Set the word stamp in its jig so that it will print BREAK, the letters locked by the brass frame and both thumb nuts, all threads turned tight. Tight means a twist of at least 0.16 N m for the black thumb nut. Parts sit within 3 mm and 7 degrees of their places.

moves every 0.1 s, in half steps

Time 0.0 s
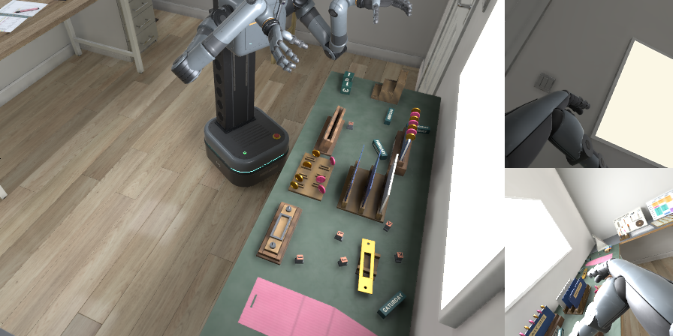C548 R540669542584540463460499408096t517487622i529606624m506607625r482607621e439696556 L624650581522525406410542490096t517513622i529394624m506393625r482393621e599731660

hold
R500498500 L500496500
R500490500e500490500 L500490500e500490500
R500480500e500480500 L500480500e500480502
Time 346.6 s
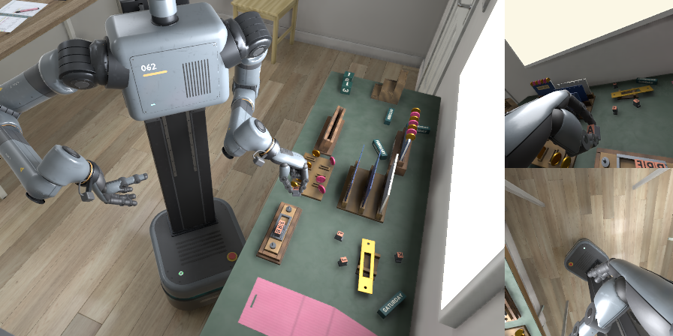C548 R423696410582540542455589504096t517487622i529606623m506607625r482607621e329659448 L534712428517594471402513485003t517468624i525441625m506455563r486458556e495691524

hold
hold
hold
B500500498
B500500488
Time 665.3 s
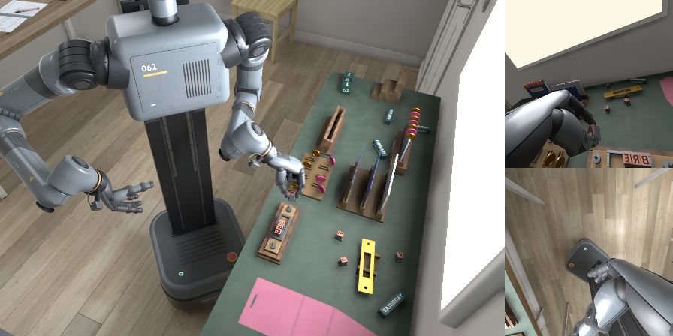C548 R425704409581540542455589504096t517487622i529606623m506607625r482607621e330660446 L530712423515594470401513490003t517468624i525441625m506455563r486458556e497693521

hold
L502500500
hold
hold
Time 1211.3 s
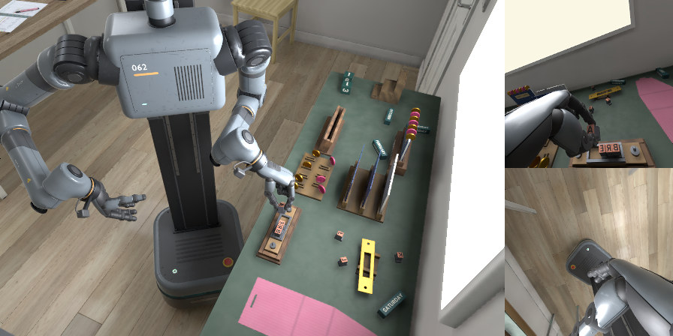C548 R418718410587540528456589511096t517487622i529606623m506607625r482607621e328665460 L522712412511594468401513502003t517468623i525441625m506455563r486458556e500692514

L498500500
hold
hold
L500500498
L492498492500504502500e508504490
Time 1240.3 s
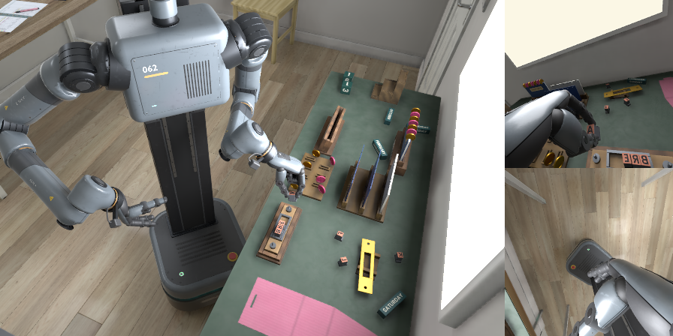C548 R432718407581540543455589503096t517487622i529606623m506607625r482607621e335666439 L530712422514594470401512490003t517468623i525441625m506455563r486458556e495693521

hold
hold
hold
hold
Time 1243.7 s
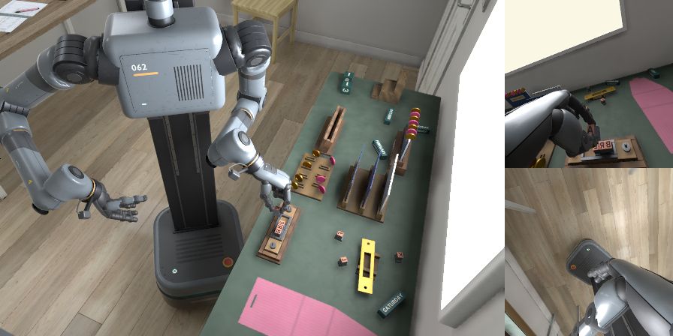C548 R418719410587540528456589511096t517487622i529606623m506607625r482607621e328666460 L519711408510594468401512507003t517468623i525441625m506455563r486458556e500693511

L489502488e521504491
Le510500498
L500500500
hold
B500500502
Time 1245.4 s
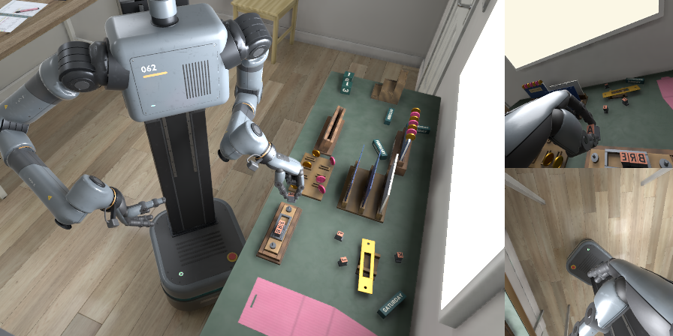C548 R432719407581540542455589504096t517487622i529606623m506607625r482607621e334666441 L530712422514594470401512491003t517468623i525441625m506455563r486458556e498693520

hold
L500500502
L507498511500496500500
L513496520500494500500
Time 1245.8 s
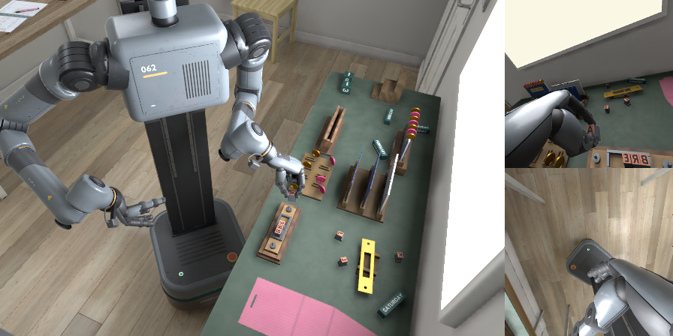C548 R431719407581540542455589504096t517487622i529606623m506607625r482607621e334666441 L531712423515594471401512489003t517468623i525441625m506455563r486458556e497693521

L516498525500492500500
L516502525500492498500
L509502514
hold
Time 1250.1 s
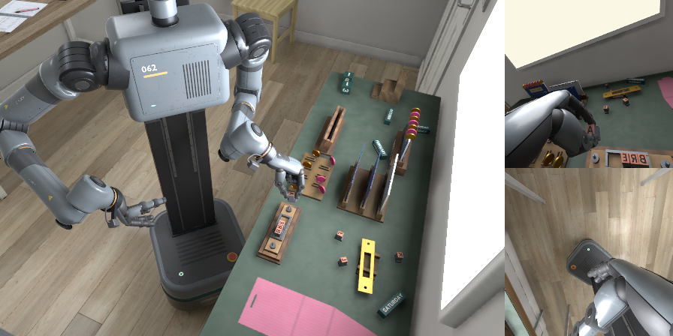C548 R432719407581540542455589504096t517487622i529606623m506607625r482607621e334666440 L530712422515594470401512491003t517468623i525441625m506455563r486458556e497693520

L500500502
L507498511500496500500
L513496520502494500500
L516500523502492500500
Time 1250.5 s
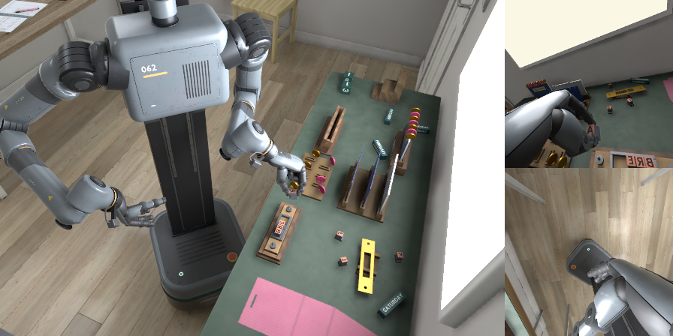C548 R432719407581540542455589504096t517487622i529606623m506607625r482607621e334666440 L532711425516595471402513488003t517468623i525441625m506455563r486458556e496693522

L516504523500492500500
L509502514
hold
hold
hold
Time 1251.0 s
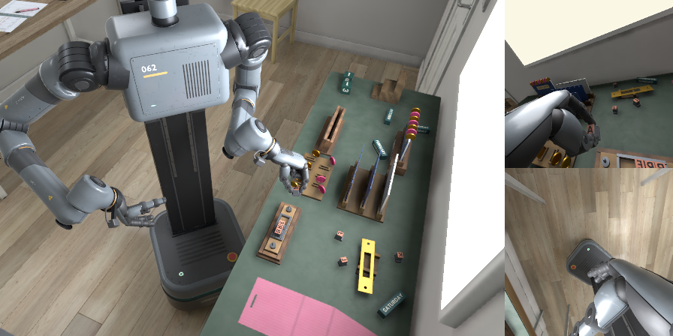C548 R432719407581540542455589504096t517487622i529606623m506607625r482607621e334666440 L534712427516594472402512485003t517468623i525441625m506455563r486458556e496692524

B500500495
B500500480
B500500461
R498500500 L498498498 B500500449
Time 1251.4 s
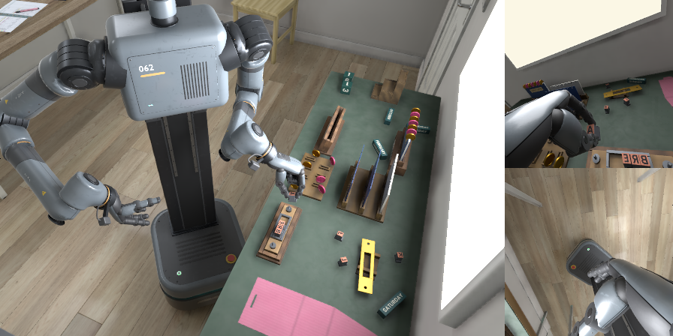C548 R426719408584540536455589507096t517487622i529606623m506607625r482607621e332666446 L529712420514594470401512493003t517468623i525441625m506455563r486458556e498692521

L496498499500500498500 B500500449
R498500500 L498500500 B500500460
B500500478
hold
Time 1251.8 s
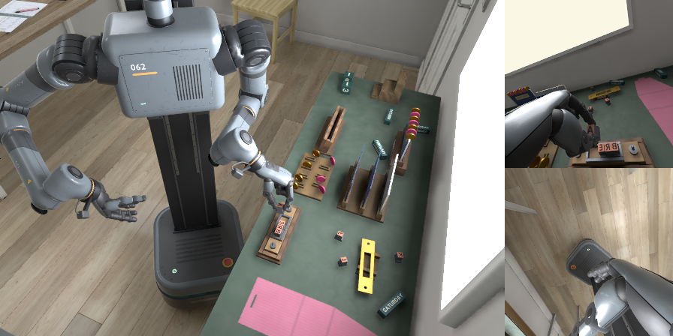C548 R418719410588540527456589512096t517487622i529606623m506607625r482607621e328666460 L521712411512594469401513503003t517468623i525441625m506455563r486458556e502692513

R504500499 L504500501
hold
L500500500
hold
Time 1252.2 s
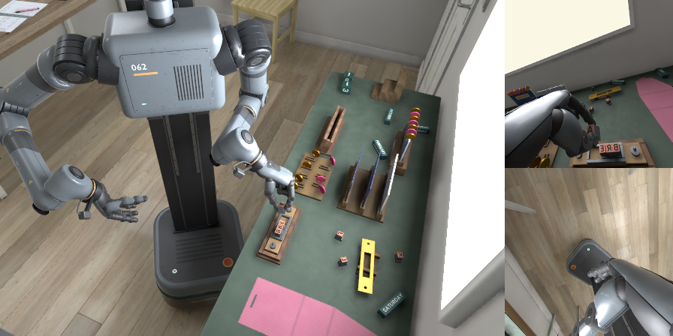C548 R418719410588540528456589511096t517487622i529606623m506607625r482607621e328666460 L522712412512594469401513502003t517468623i525441625m506455563r486458556e502691514

hold
L500500498
L492498492500504502500
L484496483500506502500
L481498480500506502500
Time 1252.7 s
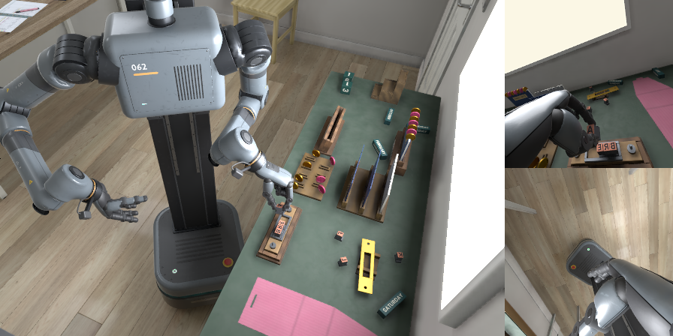C548 R419719410587540528456589511096t517487622i529606623m506607625r482607621e328666459 L521711410510594469401512505003t517468623i525441625m506455563r486458556e502692512

L481502482500508500500
L489504488
L497502497498502500500
hold
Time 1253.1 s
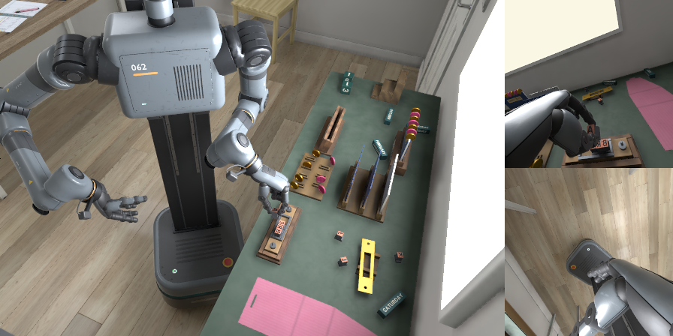C548 R419719410587540528456589511096t517487622i529606623m506607625r482607621e328666459 L518712407509594468401512508003t517468623i525441625m506455563r486458556e502693510

hold
B500500501
B500500512
B500500529
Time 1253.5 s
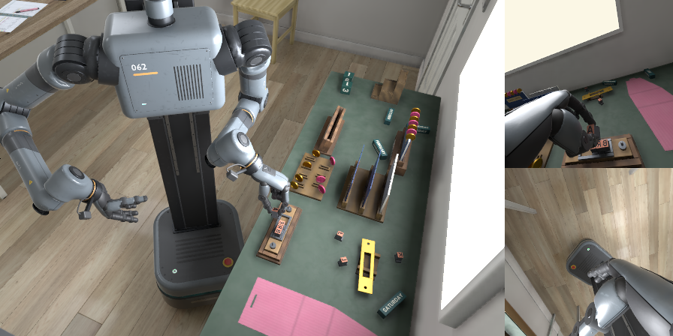C548 R419719410587540528456589511096t517487622i529606623m506607625r482607621e328666459 L518712408509594468401512507003t517468623i525441625m506455563r486458556e501693511

R502500500 L502500502 B500500546
B500500552
B500500547
B500500530
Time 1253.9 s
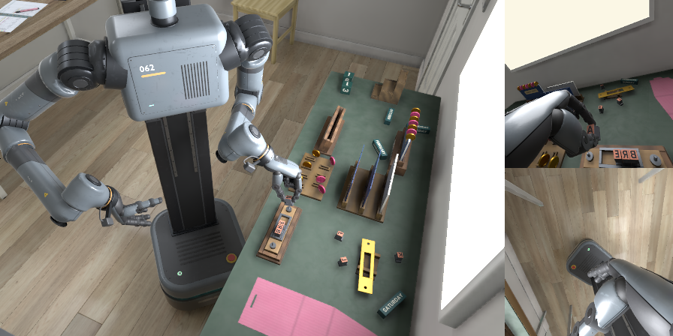C548 R430719408582540541455589505096t517487622i529606623m506607625r482607621e333666442 L529712420514594469401512493003t517468623i525441625m506455563r486458556e497693520

B500500510
hold
L498500498
hold
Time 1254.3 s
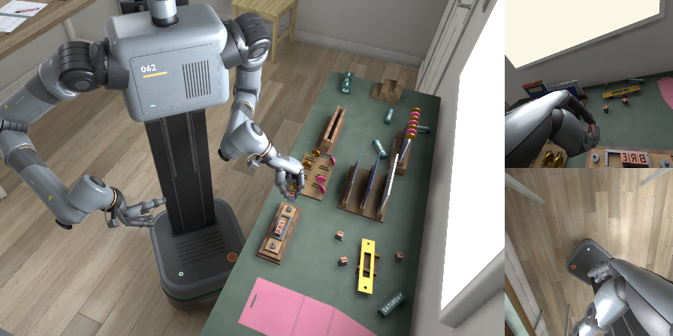C548 R432719407581540542455589504096t517487622i529606623m506607625r482607621e334666440 L530712422514594470401512491003t517468623i525441625m506455563r486458556e496693521

hold
hold
hold
L507498511500496500500
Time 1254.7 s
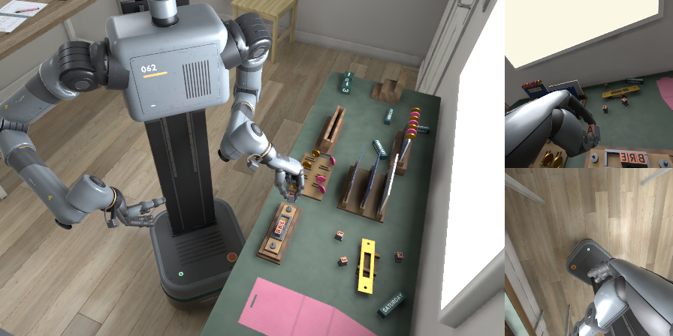C548 R432719407582540542455589504096t517487622i529606623m506607625r482607621e334666441 L530712422514594470401512491003t517468623i525441625m506455563r486458556e496693520

L513496522502494500500
L516498525502492500500
L516502523500492498500
L509502514
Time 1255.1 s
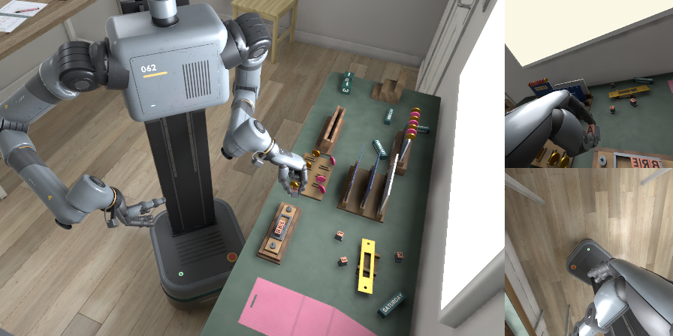C548 R432719407582540542455589504096t517487622i529606623m506607625r482607621e334666441 L533712426516594471402513486003t517468623i525441625m506455563r486458556e495692524

L503500505500498500500
hold
hold
B500500498
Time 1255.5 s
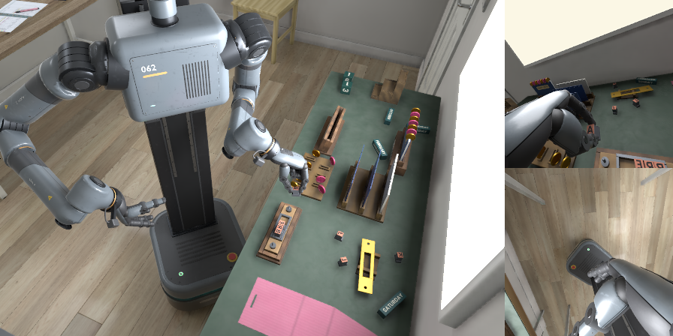C548 R432719407582540542455589504096t517487622i529606623m506607625r482607621e334666441 L534712427517594471402513485003t517468623i525441625m506455563r486458556e495691524

B500500488
B500500471
R498500500 L498500498 B500500454
B500500447
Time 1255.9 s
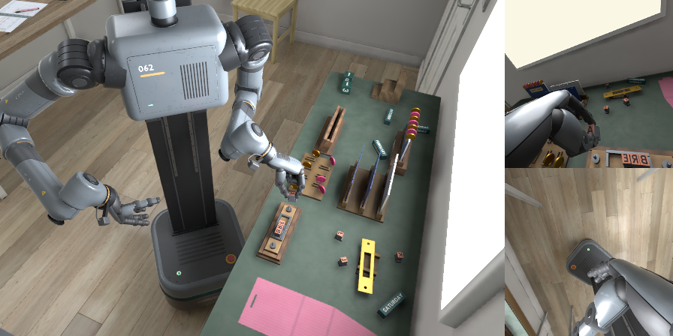C548 R426719408584540536455589507096t517487622i529606623m506607625r482607621e331666449 L529712420514594470401513493003t517468623i525441625m506455563r486458556e498691520

B500500452
B500500468
hold
R504500499 L504500501
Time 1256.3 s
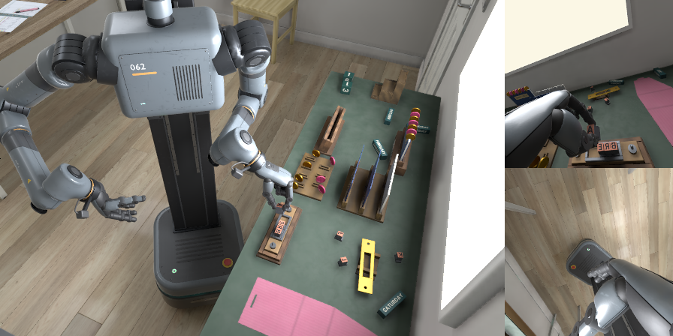C548 R417719410588540527456589512096t517487622i529606623m506607625r482607621e328666461 L521712411511594469401513503003t517468623i525441625m506455563r486458556e501691513

hold
hold
hold
hold
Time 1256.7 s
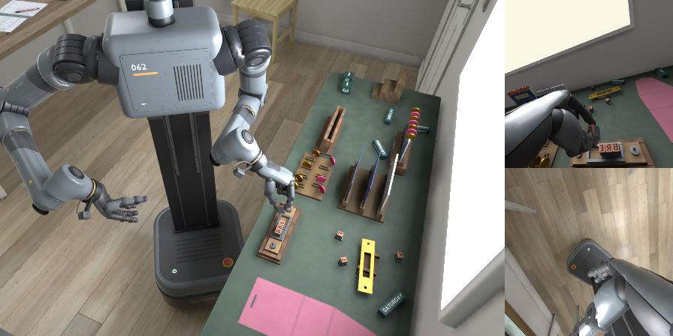C548 R418719410588540527456589512096t517487622i529606623m506607625r482607621e328666460 L522712412511594469401513502003t517468623i525441625m506455563r486458556e501691514

hold
L500500498
L492498492500504500500
L484496483500506502500
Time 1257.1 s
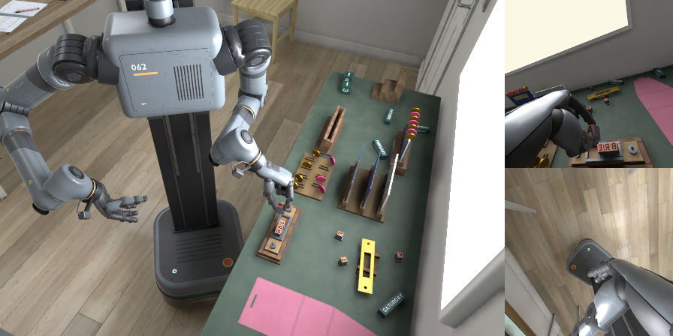C548 R418719410588540527456589512096t517487622i529606623m506607625r482607621e328666460 L521711411511594469401513504003t517468623i525441625m506455563r486458556e501692513

L481500480500506502500
L481504482500508500500
L489502488
hold
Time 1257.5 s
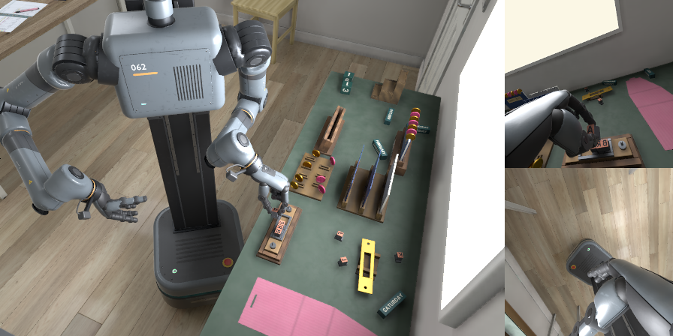C548 R418719410588540527456589512096t517487622i529606623m506607625r482607621e328666460 L518712407509594468401512508003t517468623i525441625m506455563r486458556e501693510

hold
hold
B500500506
B500500520
B500500538
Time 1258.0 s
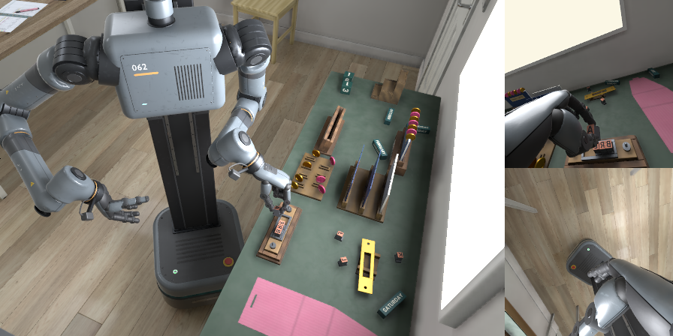C548 R421719409587540530456589510096t517487622i529606623m506607625r482607621e329666457 L520712410510594469401512505003t517468623i525441625m506455563r486458556e500693512

B500500551
R504500499 B500500551
L502500502 B500500541
B500500522
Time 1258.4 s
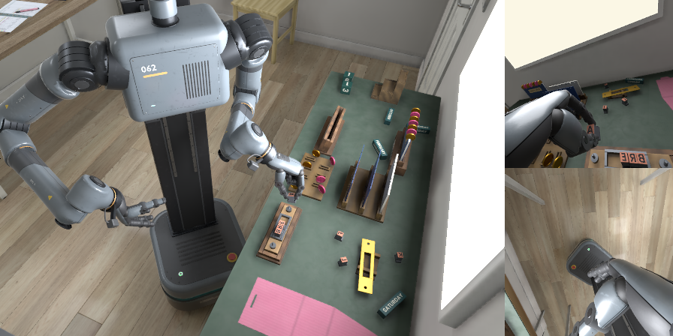C548 R432719407581540542455589504096t517487622i529606623m506607625r482607621e334667441 L531712422514594470401512491003t517468623i525441625m506455563r486458556e496693520

R496500501
L498500498
L498500498t505484495i499515494
hold
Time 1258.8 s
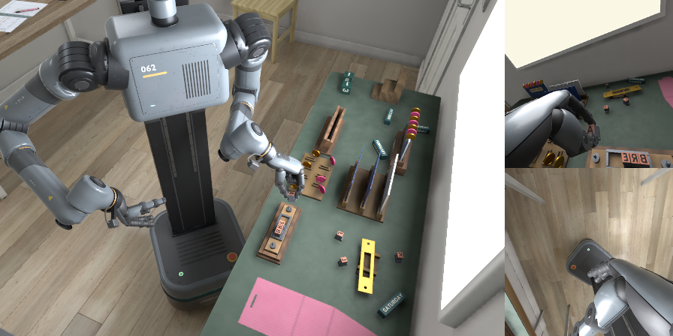C548 R432719407581540542455589504096t517487622i529606623m506607625r482607621e334666440 L530712422514594470401512491003t517468623i525441625m506455563r486458556e495693521

hold
hold
hold
L506498509500496500500
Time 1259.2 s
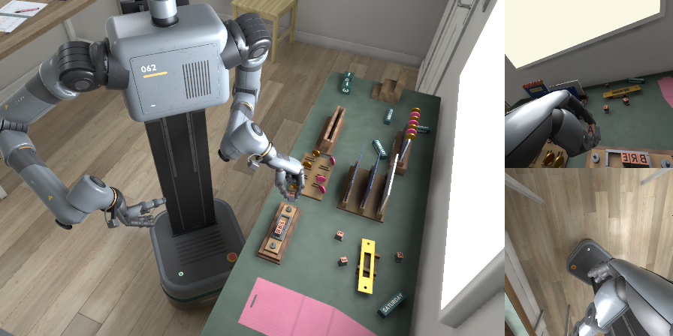C548 R432719407582540542455589504096t517487622i529606623m506607625r482607621e334666441 L530712422514594470401512491003t518468623i525441625m506455563r486458556e496693521

L513496520500494500500
L516500525500492500500
L514502524500492498500
L509502514
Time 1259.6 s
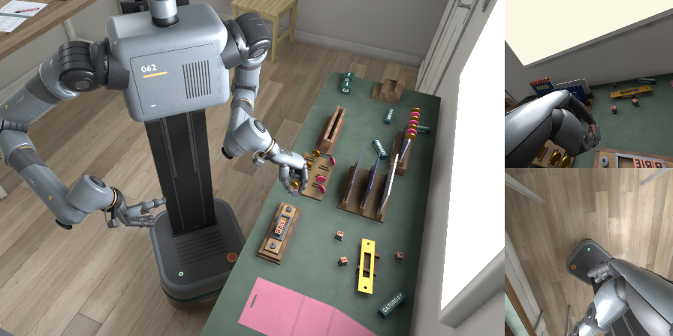C548 R432719407581540542455589504096t517487622i529606623m506607625r482607621e334666440 L533712427517594471402513485003t518468623i525441625m506455563r486458556e494691524

hold
L500500500
hold
B500500498
B500500488
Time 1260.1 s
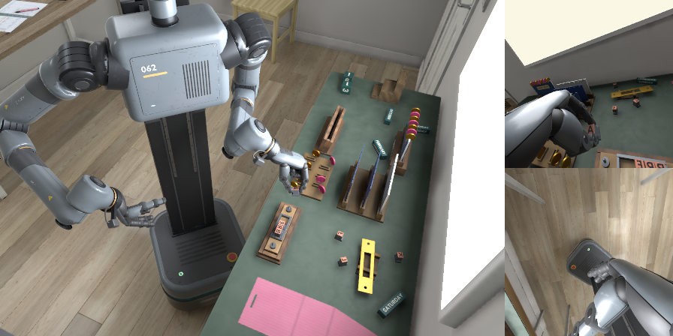C548 R432719407582540542455589504096t517487622i529606623m506607625r482607621e334666441 L533712427517594471402513485003t518468623i525441625m506455563r486458556e494691524

B500500471
R498500500 L498500498 B500500454
Lt503484495 B500500447
B500500453
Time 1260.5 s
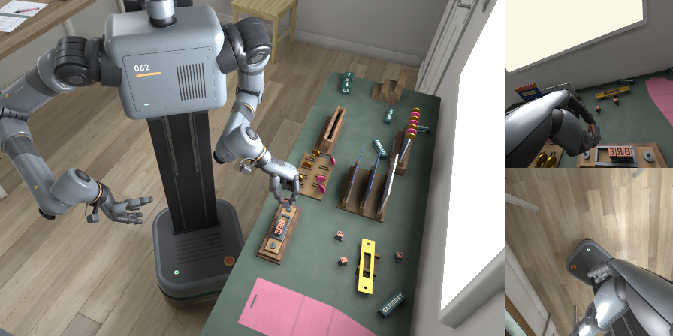C548 R421719409587540531456589510096t517487622i529606623m506607625r482607621e330666453 L524712415513594469401513499003t517468623i525441625m506455563r486458556e499691518

B500500468
hold
R504500499 L504500501
hold
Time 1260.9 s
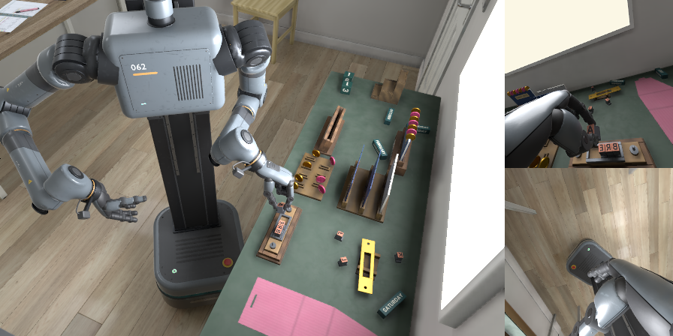C548 R418719410588540527456589512096t517487622i529606623m506607625r482607621e328666460 L522712412512594469401513503003t517468623i525441625m506455563r486458556e501691514

hold
hold
hold
hold
L500500498
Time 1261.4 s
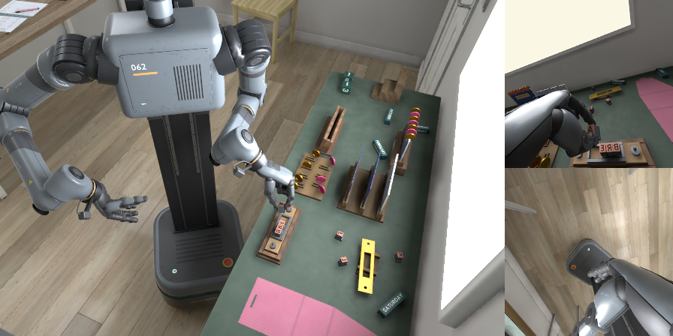C548 R418719410588540527456589512096t517487622i529606623m506607625r482607621e328667460 L522712412512594469401513502003t517468623i525441625m506455563r486458556e501691514

L492498492500504502500
L484496483502506502500
L481498480500506500500
L481502480498508500500e517506484
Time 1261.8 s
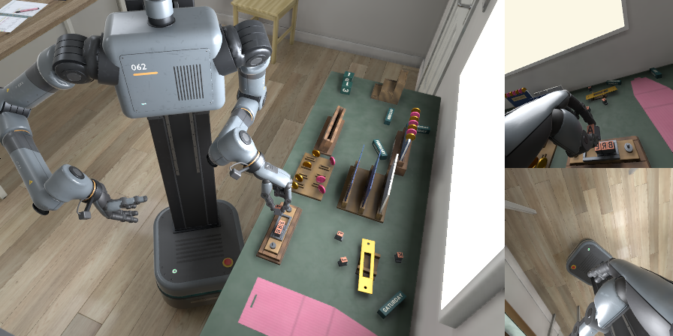C548 R418719410588540527456589512096t517487622i529606623m506607625r482607621e328667460 L519711409510594469401512506003t517468623i525441625m506455563r486458556e500693512

L489504486e522504489
hold
hold
hold
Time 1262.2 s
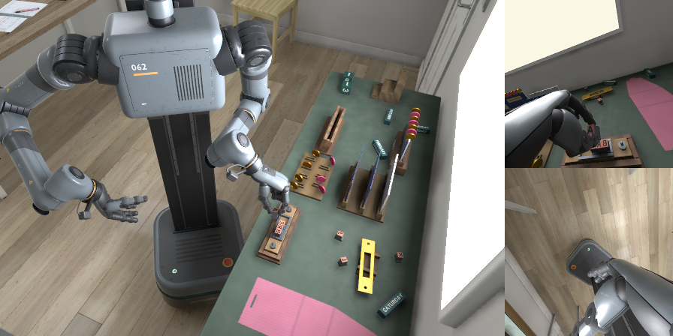C548 R419719410588540527456589512096t517487622i529606623m506607625r482607621e328667460 L518712407509594468401512508003t517468623i525441625m506455563r486458556e503693510

B500500502
B500500512
B500500529
R502500500 L502500502 B500500546
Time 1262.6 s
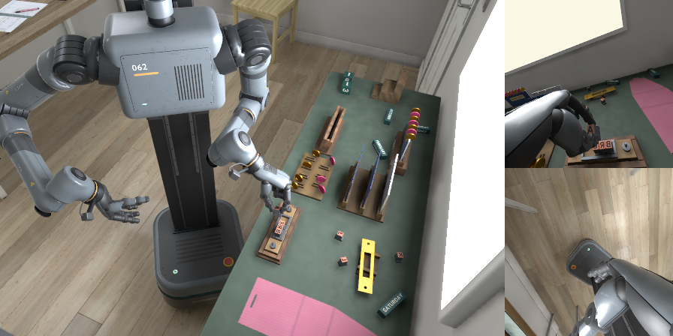C548 R421719409587540530456589510096t517487622i529606623m506607625r482607621e329666456 L520712410510594468401512504003t517468623i525441625m506455563r486458556e502693512

B500500553
B500500547
B500500532
hold
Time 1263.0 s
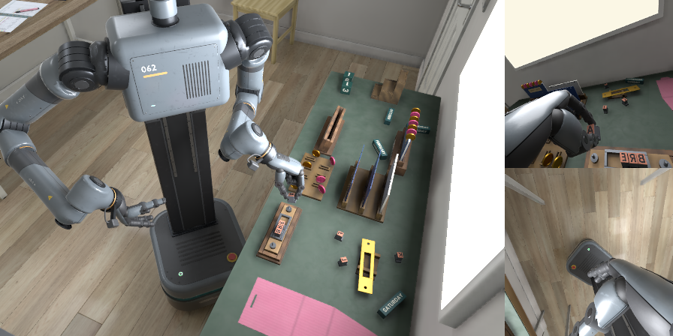C548 R432719407581540542455589504096t517487622i529606623m506607625r482607621e334667440 L531712422514594470401512491003t517468623i525441625m506455563r486458556e498693521

L496498499
hold
L500500500
hold
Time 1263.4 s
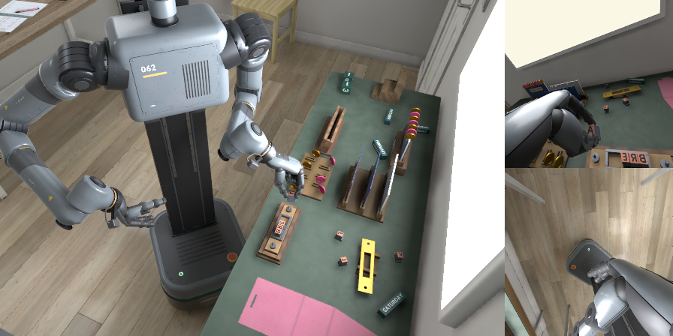C548 R432719407581540542455589504096t517487622i529606623m506607625r482607621e334667440 L530712422514594470401512491003t517468623i525441625m506455563r486458556e497693521

hold
hold
L500500502
L506498509500496500500
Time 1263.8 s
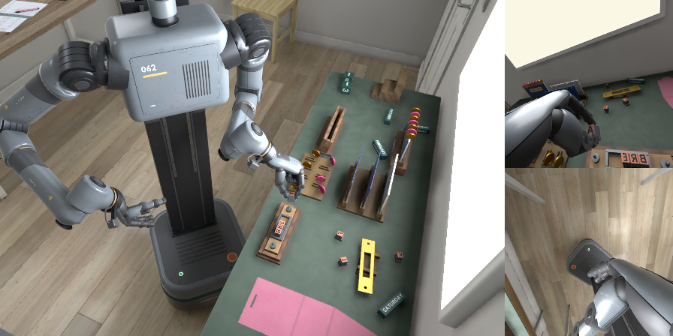C548 R432719407582540542455589504096t517487622i529606623m506607625r482607621e334667440 L530712422514594470401512491003t517468623i525441625m506455563r486458556e498693521

L513496520502494500500
L516500525502492500500
L516502523500492498500
L509502512
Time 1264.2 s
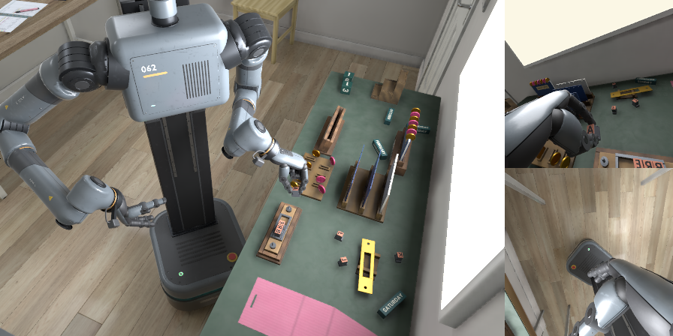C548 R432719407581540542455589504096t517487622i529606623m506607625r482607621e334667440 L533712427517594471402513485003t517468623i525441625m506455563r486458556e497692524

hold
L500500500
hold
B500500498
Lt502484495 B500500488
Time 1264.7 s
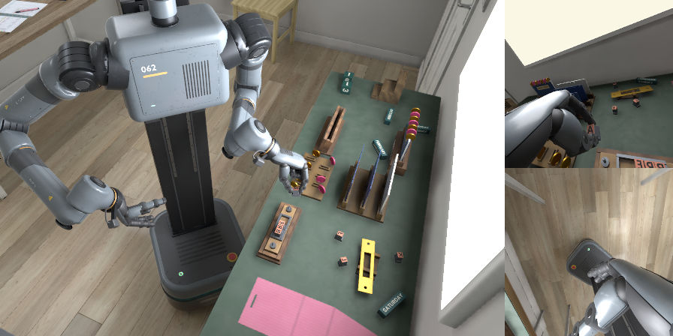C548 R432719407582540542455589504096t517487622i529606623m506607625r482607621e334667440 L533712427517594471402513485003t517468623i525441625m506455563r486458556e497691524

B500500471
R498500500 B500500454
L498498498 B500500447
B500500453
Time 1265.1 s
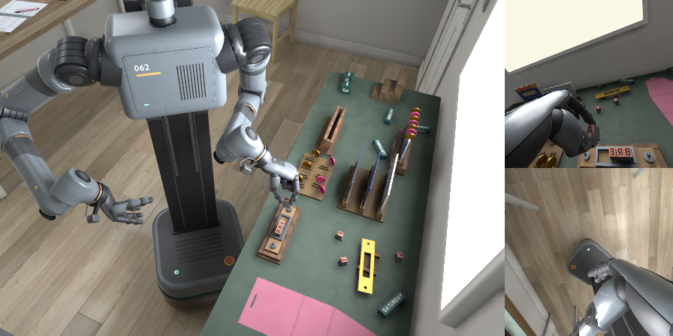C548 R421719409587540531456589510096t517487622i529606623m506607625r482607621e330666453 L525712415513594469401513499003t515468623i525441625m506455563r486458556e501691517

B500500468
hold
R504500499 L502502502
hold
